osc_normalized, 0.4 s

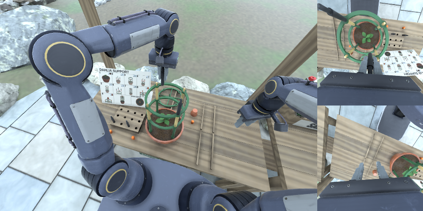R 391 -258 403, 0 0 -100, -43 90 0, 38. L 479 127 498, -1 0 -100, 0 100 0, 15. Base. Camera 42 20 900, 56 16 -81, 28 -96 0

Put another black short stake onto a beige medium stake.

[0.000, -0.003, -0.001, 0.000, 0.000, 0.000, 0.31, 0.182, -0.549, 0.023, 0.000, 0.000, 0.000, 1.00, 0.000, 0.000, 0.000]
